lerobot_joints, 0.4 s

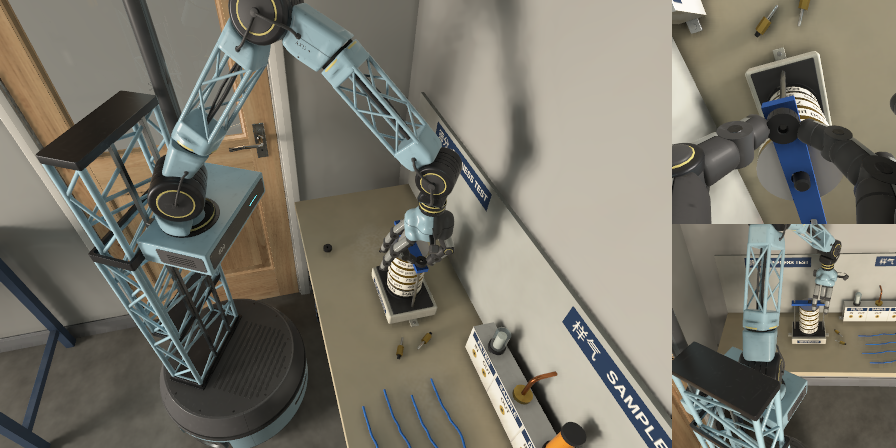R joints -25 30 -26 106 17 48 159, 690 52 267, -1 0 -100, -98 -19 1, 22, tips 0 -25 175, 30 95 176, 0 21 177, -30 94 176. Torso joints 569. Base. Camera 689 -664 1093, -21 67 -71, 96 28 -2
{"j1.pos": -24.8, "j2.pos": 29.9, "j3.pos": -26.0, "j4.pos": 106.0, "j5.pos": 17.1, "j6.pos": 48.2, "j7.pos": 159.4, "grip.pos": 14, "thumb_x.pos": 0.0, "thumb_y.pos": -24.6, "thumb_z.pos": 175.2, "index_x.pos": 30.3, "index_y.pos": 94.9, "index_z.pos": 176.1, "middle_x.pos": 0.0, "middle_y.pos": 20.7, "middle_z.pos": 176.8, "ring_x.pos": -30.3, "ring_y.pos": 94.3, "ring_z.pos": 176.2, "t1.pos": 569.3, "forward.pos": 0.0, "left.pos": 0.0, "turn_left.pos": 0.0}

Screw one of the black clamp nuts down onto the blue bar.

{"j1.pos": -24.9, "j2.pos": 30.0, "j3.pos": -26.0, "j4.pos": 106.0, "j5.pos": 17.2, "j6.pos": 48.2, "j7.pos": 159.6, "grip.pos": 5, "thumb_x.pos": 0.0, "thumb_y.pos": -12.5, "thumb_z.pos": 170.9, "index_x.pos": 30.3, "index_y.pos": 95.0, "index_z.pos": 176.1, "middle_x.pos": 0.0, "middle_y.pos": 2.3, "middle_z.pos": 169.5, "ring_x.pos": -30.3, "ring_y.pos": 94.9, "ring_z.pos": 176.4, "t1.pos": 569.3, "forward.pos": 0.1, "left.pos": 0.0, "turn_left.pos": 0.0}
